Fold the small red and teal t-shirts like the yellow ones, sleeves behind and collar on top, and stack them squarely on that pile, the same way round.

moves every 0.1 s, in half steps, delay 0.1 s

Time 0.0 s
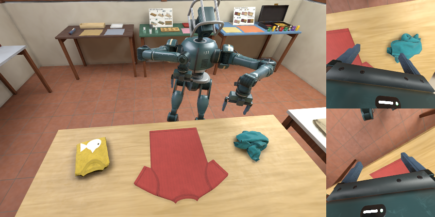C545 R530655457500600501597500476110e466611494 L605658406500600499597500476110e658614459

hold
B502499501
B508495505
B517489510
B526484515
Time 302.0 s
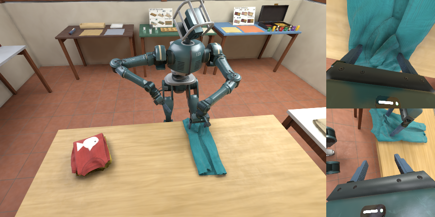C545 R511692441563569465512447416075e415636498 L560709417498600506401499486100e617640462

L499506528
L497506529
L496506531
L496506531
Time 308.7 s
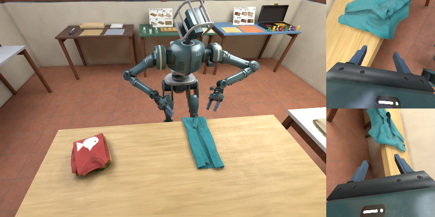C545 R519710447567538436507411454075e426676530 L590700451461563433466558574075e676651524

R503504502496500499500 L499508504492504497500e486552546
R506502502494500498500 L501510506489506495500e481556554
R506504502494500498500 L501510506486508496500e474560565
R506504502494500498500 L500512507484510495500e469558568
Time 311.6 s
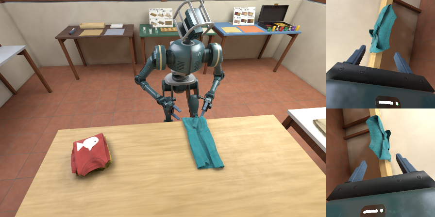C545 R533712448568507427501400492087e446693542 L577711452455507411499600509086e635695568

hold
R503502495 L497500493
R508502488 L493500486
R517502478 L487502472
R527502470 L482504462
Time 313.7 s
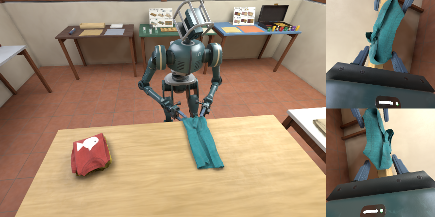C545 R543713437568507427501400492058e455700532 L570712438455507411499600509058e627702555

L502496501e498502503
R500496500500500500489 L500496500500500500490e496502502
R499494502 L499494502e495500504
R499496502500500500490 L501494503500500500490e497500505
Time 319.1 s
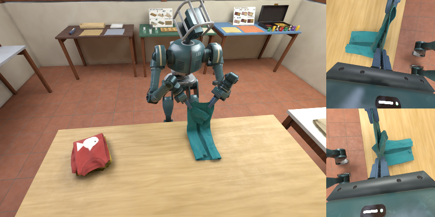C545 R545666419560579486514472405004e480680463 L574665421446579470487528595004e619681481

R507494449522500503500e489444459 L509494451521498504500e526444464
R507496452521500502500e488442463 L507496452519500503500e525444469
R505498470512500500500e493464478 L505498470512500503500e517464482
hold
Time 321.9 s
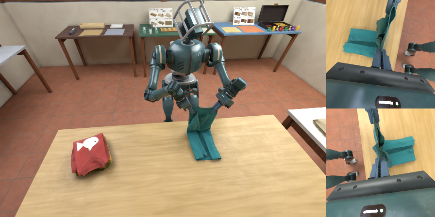C545 R546665409559581497514486402004e478669455 L575664411444581480486514598004e624670475

R505502470509500501500e498466482 L505502470509500501500e514466485
R507502464509500501500e499460480 L510502463509500501500e514460483
R509500465509500501500e500460481 L509502465509500501500e511460483
R506500466509502501500 L508500467509500501500e508456484
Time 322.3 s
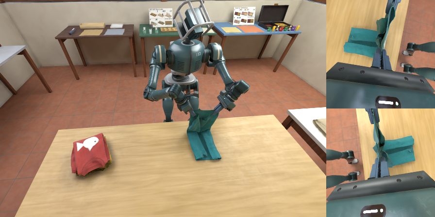C545 R548666403558582502515492401004e478661451 L576664405444581485487509599004e627662471

R505500467509500501500 L508500467509498501500e505456484
R505500482 L506500480
hold
R500500500
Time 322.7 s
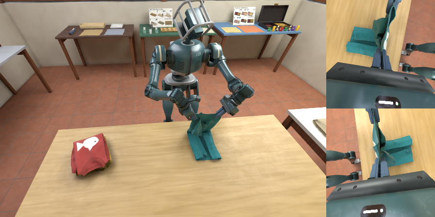C545 R549666398557582506515497401004e481657449 L578664400444582489486504599004e628656469

hold
hold
hold
hold
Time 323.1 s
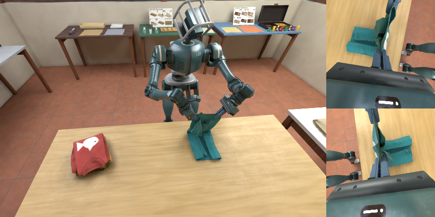C545 R549666398557582505515496401004e481657449 L578664400444582489486504599004e628656469

R499500502 L499500502 B501500500
R499500504 L499500504 B502500500
R498500506 L500500507 B504500500
R498500511 L499500509 B505500500
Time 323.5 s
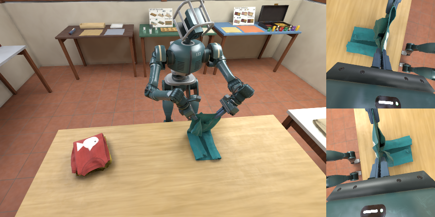C545 R549666398557582505515496401004e481657449 L578664400444582489486504599004e628657468

R497500512 L498500511 B506500500
R498500513 L496500514 B506500500
R497500515 L496500517 B508500500
R498502518 L498500518 B509500500
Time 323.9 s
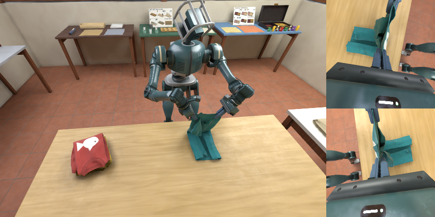C545 R549666398557582505515496401004e479659447 L577664400444582489486504599004e630659467

R497502519 L498500518 B510500500
R496500521 L496500521 B511500500
R496498524 L496500524 B512500500
R496500524502500501500 L496500524 B512500500
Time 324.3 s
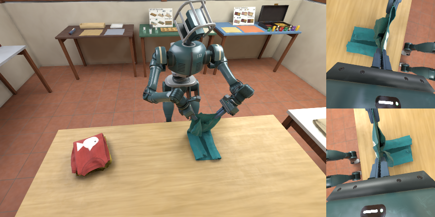C545 R548666398557582505515496401004e478662443 L577664400444582488486504599004e632662464

R495500526 L495500526502502501500 B513500501
R496500528 L496500528 B514500501
R496502528 L496500528 B514500500
R495500530 L496500528 B515500500
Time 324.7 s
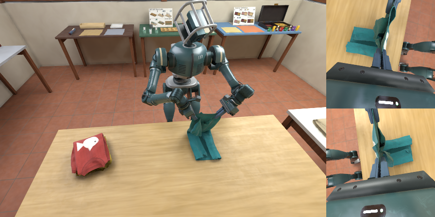C545 R549666398557582506515497401004e476664439 L577664400443582489486504599004e635664460

R494500532 L494500532 B516500500
R495500530 L496500531e504518512 B516500500
R496500531 L496500531 B516500500
R495500533 L494500534 B516500500
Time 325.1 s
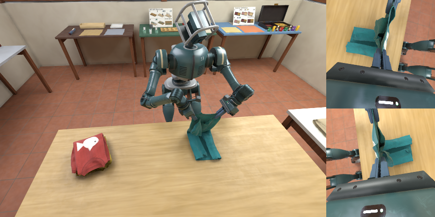C545 R548666398557582506515497401004e474667434 L577664400443582489486504599004e637668456

R494500532e492518512 L495500533 B517501500
R494500534 L495500533 B517501500
R497500534 L495500533 B517500501
R494500532500502500500 L492500533 B517500501
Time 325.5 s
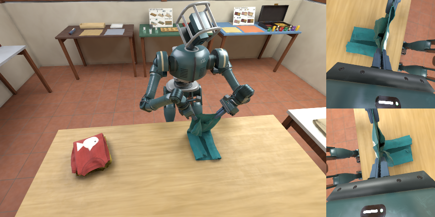C545 R549666398557582506515497401004e473670429 L578664400443582489486504599004e641671452

R494500532 L494500532 B517500500
R495500533 L496500531 B516500500
R495502533 L495500533 B516500500
R494500532 L494498532 B515500500
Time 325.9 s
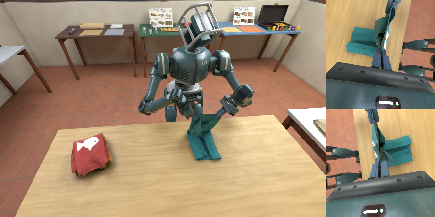C545 R549666398557582505514496401004e472672425 L578664400443582489486503599004e642672448

R496500528 L496500528e499510509 B515500500
R496500528 L496500528e497512508 B515500500
R496500528 L496500528 B514500500
R495500526 L495500526 B513500500
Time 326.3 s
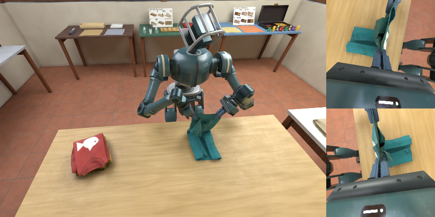C545 R549666398557582505514496401004e471674421 L577664400443582489486504599004e644675443

R495500526 L495500526 B513500500
R496500524 L496500524 B512500500
R498500521 L498500521 B511500501
R497500519 L497498519 B510500501
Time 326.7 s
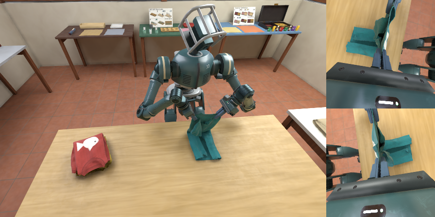C545 R548666398557582505514496401004e470675416 L577665400443582489486503599004e646676439

R496500517e501508506 L496500517 B509500500
R497500515 L497500515 B508500500
R498500513 L497500515 B507500500
R498500513 L498500513 B506500500
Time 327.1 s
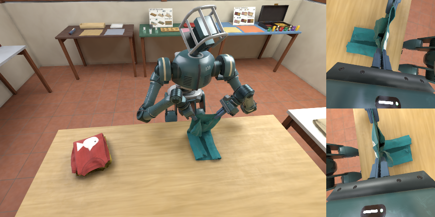C545 R548666398557582505514496401004e471676414 L577664400443582489486503599004e647677437

R498500511 L499500509 B504500500
R498500506 L500500507 B503500500
R499500504 L499500504 B502500500
L499500502
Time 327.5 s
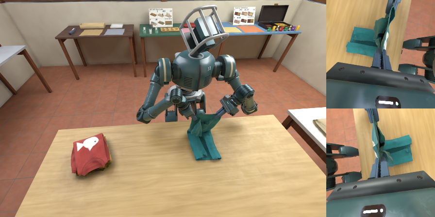C545 R548666398557582505514496401004e470677412 L577664400443582489486503599004e647677435

hold
R499500502
hold
hold
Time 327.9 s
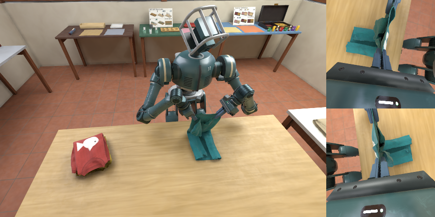C545 R548666398557582505514497401004e470677412 L577664400443582489486503599004e647677435

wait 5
R508504481506500502500e496488492 L508504481504500501500e511486498
R513508463511500502500e494474484 L513508463512500500500e523474494
R515512455513500502500e492470483 L517512456513500502500e524470492
R514514457512500500500e495472482 L516514458511500502500e523472494
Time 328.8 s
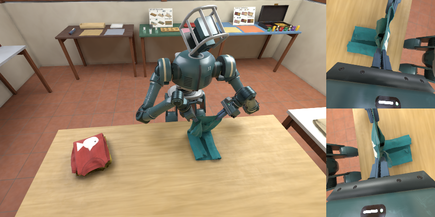C545 R550667393556582510514502401004e469672409 L579666395443582494486498599004e651673434

R512514460512500500500e497472483 L514514461511498502500e519472493
R513516463512500500500e500474486 L514516461513498502500e514474493
R513518463511500502500 L513518463513500502500e503484492
R511520464511500502500 L513522466511500502500
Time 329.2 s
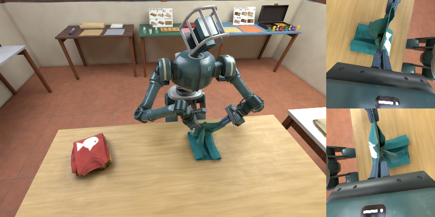C545 R553670385556581517514510402004e469668407 L582669387442581500486490598004e654668433

R512524467513500502500 L512526467511500502500
R512528467513500502500 L509528468512500500500
R511532469511500502500 L508530469512500500500
R509530472511502502500 L510530473511500502500
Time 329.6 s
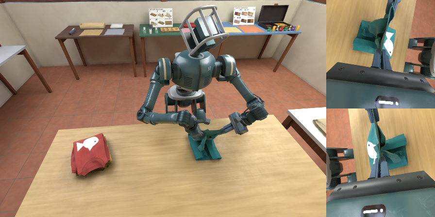C545 R556676376554580525515521403004e475667404 L584675378441580509486480597004e651667430

R505518484 L507518486
hold
R499500502500500500500 L500500500
hold
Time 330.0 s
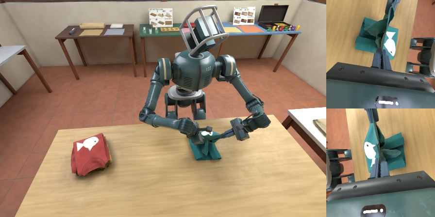C545 R557679374554580527514524404004e476667404 L585678376440579511487476596004e650668430

hold
hold
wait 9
R502514489504500501500 L502514489504500501500
R506528480509500501500 L506528480509500501500
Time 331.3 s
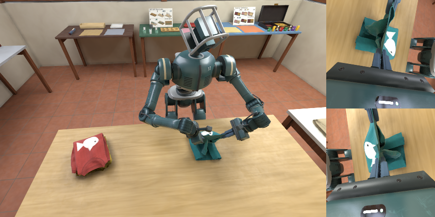C545 R557680373554579528514524404004e477668403 L586678375440579511487476596004e649668429

R507532478511500502500 L505532477512500500500
R506528480509500501500 L503528481509498501500
R499524483506500502500 L498524484506498502500
R494522484506500502500 L495524485507500500500
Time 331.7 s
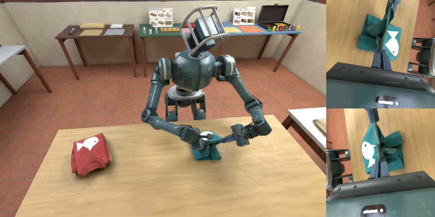C545 R558686369553578534514531406004e481668402 L587685371439578517486469594004e646668427

R488522485509500501500 L488522485507500500500
R483520486509500501500 L484520485506500502500
R483518486506500502500 L483518486506500502500
R483518486506500502500 L483518489507500500500
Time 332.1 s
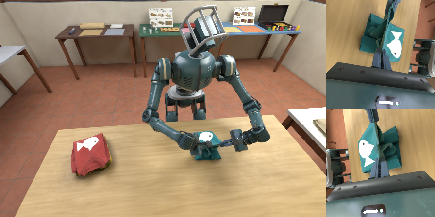C545 R555691366553576538513536408004e482667402 L584689368439576521487464593004e643667425

R488520490506500502500 L485520490507500500500
R491522492506500502500 L492520490506500502500
R496522492506500502500 L498520492506500502500
R499522494507500500500 L500522493507498500500
